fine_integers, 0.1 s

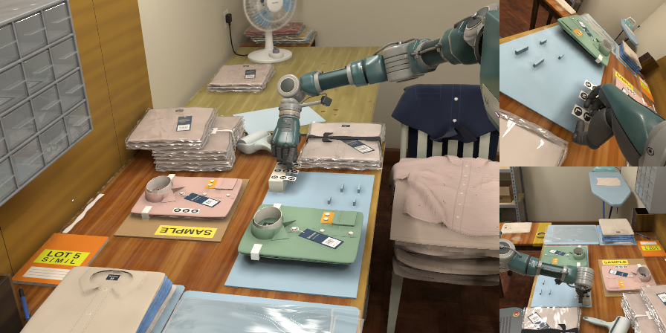R 509 -419 33, 1 0 -100, 17 99 0, 16, tips 17 25 106, 18 69 107, 6 44 74, -10 41 66, -22 38 59. Base. Camera 464 1166 796, 9 -90 -43, -100 -7 -7
50946,-41910,3313,2664,31210,40,1623,1748,2505,10619,1757,6900,10730,605,4355,7442,-999,4051,6629,-2162,3845,5929,0,0,0

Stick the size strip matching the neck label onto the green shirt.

50951,-41916,3319,2643,31201,23,1599,1742,2489,10618,1753,6924,10747,571,4354,7432,-1003,4057,6655,-2104,3895,5862,-1,-1,3
